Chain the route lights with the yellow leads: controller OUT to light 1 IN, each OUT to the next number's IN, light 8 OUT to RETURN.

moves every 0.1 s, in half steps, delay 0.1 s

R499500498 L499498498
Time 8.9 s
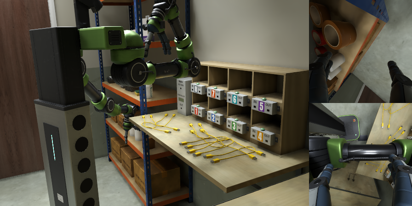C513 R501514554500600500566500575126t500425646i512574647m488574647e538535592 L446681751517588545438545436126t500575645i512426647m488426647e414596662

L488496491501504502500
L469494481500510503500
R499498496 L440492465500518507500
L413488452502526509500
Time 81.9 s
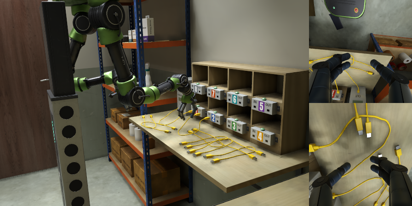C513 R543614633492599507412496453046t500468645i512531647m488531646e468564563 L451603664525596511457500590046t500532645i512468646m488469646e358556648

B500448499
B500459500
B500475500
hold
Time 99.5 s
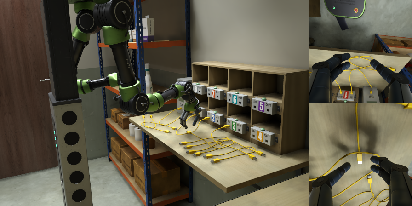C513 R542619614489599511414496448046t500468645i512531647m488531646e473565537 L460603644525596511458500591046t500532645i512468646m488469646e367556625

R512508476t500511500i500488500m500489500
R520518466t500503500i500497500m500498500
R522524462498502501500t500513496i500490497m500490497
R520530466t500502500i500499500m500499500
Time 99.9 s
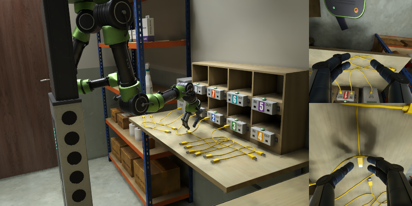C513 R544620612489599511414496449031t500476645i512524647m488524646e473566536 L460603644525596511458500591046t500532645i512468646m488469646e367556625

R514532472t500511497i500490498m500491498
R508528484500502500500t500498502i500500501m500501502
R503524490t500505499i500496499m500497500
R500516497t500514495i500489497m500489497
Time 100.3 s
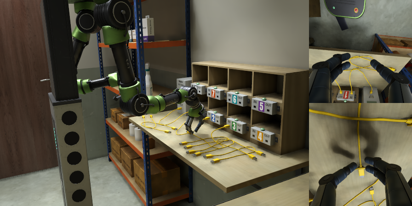C513 R547626606489599510414495450017t500483643i512517645m488518645e473566535 L460603644525596512458500591046t500532645i512468646m488469646e367556625

R497512500t500497501i500502501m500501501
R492506509
R486502518
R483500525
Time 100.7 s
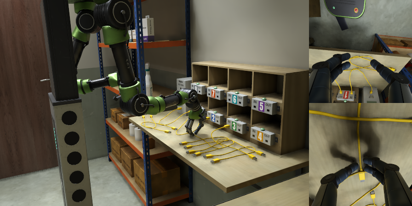C513 R547628606489599510413495450015t500484644i512516645m488517646e473566535 L460603644525596511458500591046t500532645i512468646m488469646e367556625

R482500526t500497501i500503501m500501500
R481500529
R480502527t500497502i500502501
R487502519
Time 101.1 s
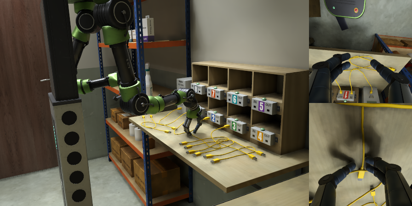C513 R544628611489599510413496450022t500480645i512519646m488520647e473565537 L460603644525596512458500591046t500532645i512468646m488469646e367556625

hold
hold
Ri500499500m500499500
hold
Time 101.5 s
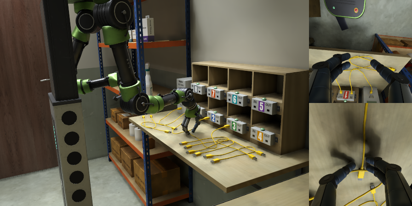C513 R543628613489599511413496450023t500480646i512520647m488520647e473565537 L460603644525596512458500591046t500532645i512468646m488469646e367556625

hold
R500500500500500500500
Rt500497500
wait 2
R499498498
Rm500498499
hold
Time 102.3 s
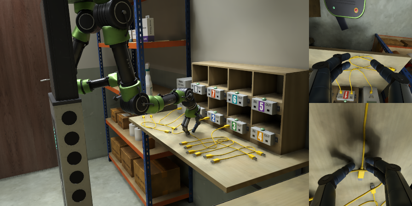C513 R543628613489599510413496450024t500478645i512519647m488520647e473565537 L460603644525596512458500591046t500532645i512468646m488469646e367556625

hold
Rt500493501i500506500m500505500
R498502501t500486500i500512500m500513500
Rt500485500m500514500
R497504500t500488499m500508500
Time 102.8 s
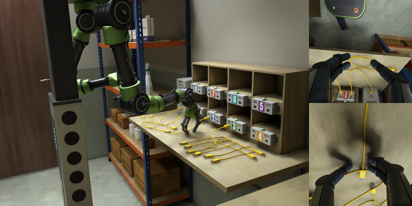C513 R543628613489599511413496450039t500470646i512527647m488526646e473565537 L460603644525596512458500591046t500532645i512468646m488469646e367556625

Rt500492499
Rt500495500
Rt500499500i500497499m500498500
Rt500514498i500490497m500491498
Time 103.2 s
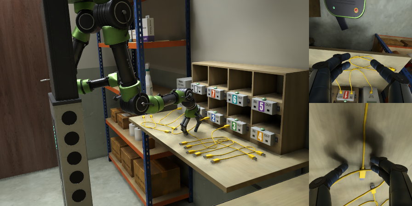C513 R543628614489599511413496450052t500462645i512531647m488531646e473565537 L459603644525596512458500591046t500532645i512468646m488469646e367556625

Rt500525494i500482495m500483496
Rt500530491i500479494m500479494
Rt500518495i500486497m500485497
Rt500504501i500494501m500493500
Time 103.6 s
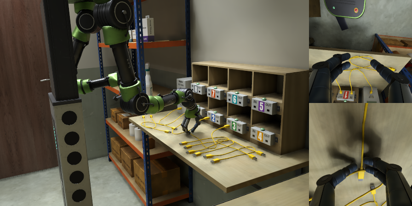C513 R543629613489599510413496450015t500484640i512515642m488517643e473565537 L460603644525596511458500591046t500532645i512468646m488469646e367556625

Rt500494505i500501503m500500502
R497496500t500489506i500506504m500505503
R497490500t500490505i500506504m500506504
R497472500500502500500
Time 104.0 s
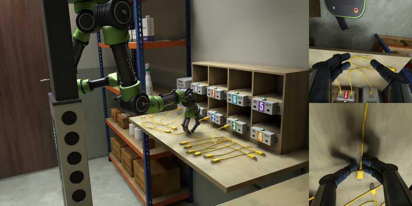C513 R543628613489599511413496450010t500485642i512511644m488513644e473565537 L460603644525596512458500591046t500532645i512468646m488469646e367556625

R497448502500506500500t500490501i500514501m500515501
R489428518500522500500t500489500i500516500m500516500
R479428533501536502500m500512500
R478464534501536502500t500495500
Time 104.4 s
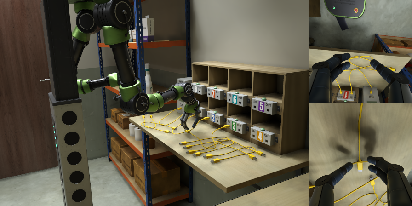C513 R542620615490599511410496457039t500471645i512526647m488528647e473565537 L460603644525596512458500591046t500532645i512468646m488469646e367556625

R483504525500528503500
R490522510498514501500
hold
hold
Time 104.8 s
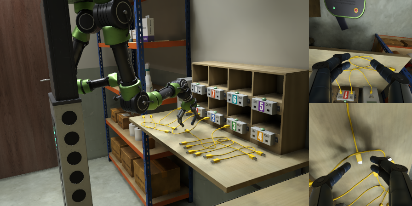C513 R539619620491599513404495471045t500468645i512531647m488531647e473565540 L460603645525596511458500591046t500532645i512468646m488469646e367556625

hold
hold
hold
hold
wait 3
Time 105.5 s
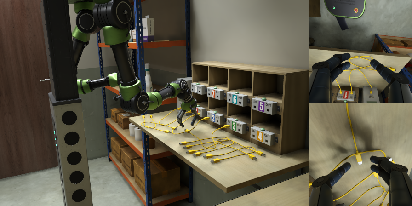C513 R539619619491599513404495471045t500468645i512531647m488531647e473565540 L460603644525596511458500591046t500532645i512468646m488469646e367556625

R500498497
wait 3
R497504502500496500500t500504500i500495500m500495500
R496508508500492500500t500508500i500492500m500492500
R497516512502488499500t500508499i500494499m500494499
R496522515502486499500t500502500i500498500m500497500
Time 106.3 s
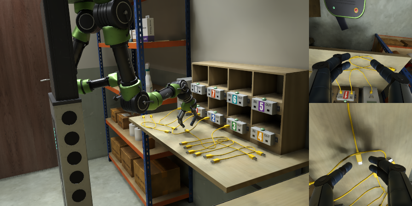C513 R539620620491599512405495469038t500472645i512527647m488527647e473565540 L460603644525596511458500591046t500532645i512468646m488469646e367556625

R497528512502486499500t500504500i500495500m500495500
R496532508500490500500t500503501
R498530504500494500500t500504500m500496500
R498526501t500510497i500492498m500492498
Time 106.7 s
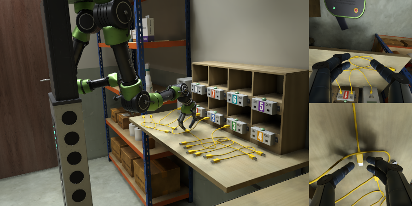C513 R539625622490599512408495462026t500478645i512521646m488521647e474564542 L460603644525596511458500591046t500532645i512468646m488469646e367556625

R497516500t500501500i500499500m500499500
R498510497t500508497i500493498m500493498
R501504492t500496502i500502501m500502501
R504502485
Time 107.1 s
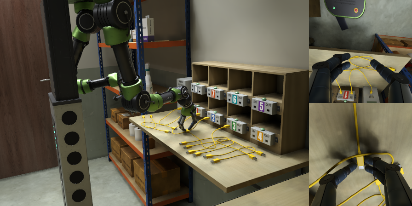C513 R539628623490599512408495461014t500484643i512516645m488516645e475564542 L460603644525596511458500591046t500532645i512468646m488469646e367556625

R507500480i500504501m500504501
R506500478
R504502482t500497501
hold
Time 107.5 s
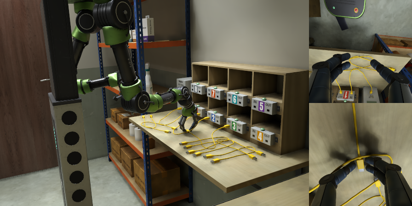C513 R540628620490599512408495461022t500481645i512519646m488519646e474565541 L459603644525596511458500591046t500532645i512468646m488469646e367556625

R501502494
hold
Rt500497501
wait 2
R501504494t500504500i500496500m500495500
hold
R501506494t500505500i500496500m500495500
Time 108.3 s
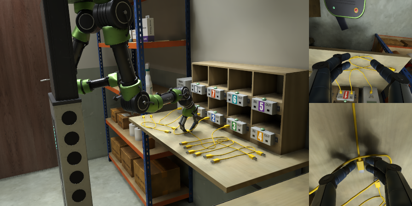C513 R540628619490599512408496461021t500480645i512519646m488519647e474565540 L459603644525596511458500591046t500532645i512468646m488469646e367556625

Rt500505500i500495500m500495500
Rt500505500m500495500
Rt500499500i500495500m500500499
Rt500507497i500495498m500494497
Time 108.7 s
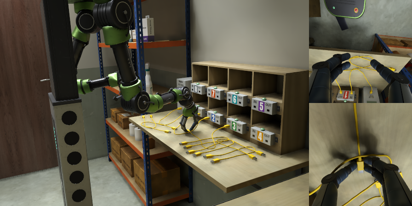C513 R541628619490599512408496461014t500484646i512515647m488515647e474565540 L460603644525596511458500591046t500532645i512468646m488469646e367556625

Rt500519491i500486494m500485494
Rt500529484i500478490m500477490
Rt500530483i500477489m500475489
hold
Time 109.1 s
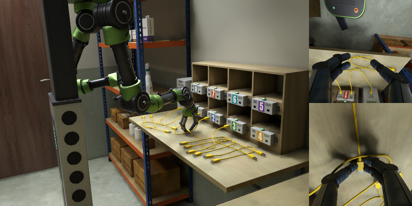C513 R541628619490599512408495461010t500486645i512513646m488513646e474565540 L459603644525596511458500591046t500532645i512468646m488469646e367556625

Rm500476488
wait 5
R500498497
R500490497
R500482497
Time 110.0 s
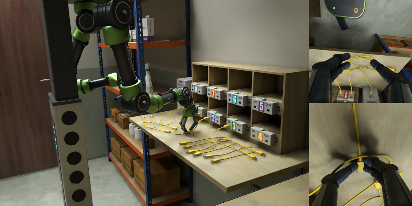C513 R541628619490599512408495461009t500487644i512513646m488513646e474565540 L459603644525596511458500591046t500532645i512468646m488469646e367556625

R499474498t500524488i500481492m500480491
R499474498t500521490i500484493m500483492
R499476498
hold
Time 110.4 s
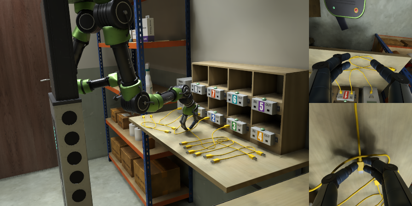C513 R541625619490599512408495461010t500486644i512513646m488513646e474565540 L460603644525596511458500591046t500532645i512468646m488469646e367556625

R499492498
hold
hold
hold
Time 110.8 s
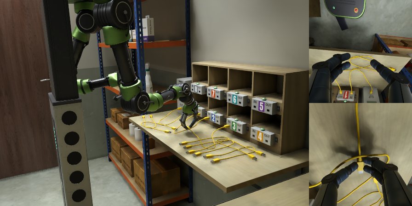C513 R541623619490599512408495461010t500486644i512514646m488513646e474565540 L460603644525596511458500591046t500532645i512468646m488469646e367556625

R501488494512506503500
R503474490528510507500
R507456485541516512500
R507444482548516514500
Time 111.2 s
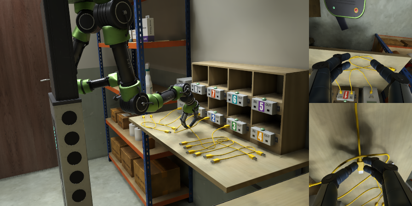C513 R541622618489598518407496463010t500486644i512514646m488513646e473565538 L460603645525596511458500591046t500532645i512468646m488469646e367556625

R509436481551516515500
R510434483549516513500
R509436486543514511500
R506444488534512510500
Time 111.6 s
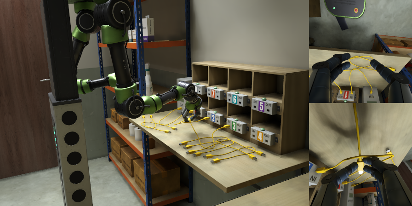C513 R543610616484586549404498472010t500486644i512514646m488513646e468567530 L460603644525596511458500591046t500532645i512468646m488469646e367556625

R503456490
R502470493
hold
R500492497
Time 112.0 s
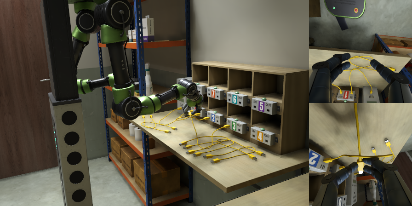C513 R544603615484579560403498476010t500486644i512514646m488513646e465567528 L460603644525596512458500591046t500532645i512468646m488469646e367556625

hold
hold
hold
R501496494504510499500
R503494490508522501500
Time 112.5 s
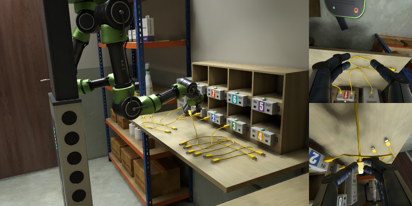C513 R544602615484579560403498476010t500486644i512514646m488513646e466567528 L460603644525596512458500591046t500532645i512468646m488469646e367556625

R505492484511538502500
R506490481514550502500
R508488477517560503500
R508488474518566501500
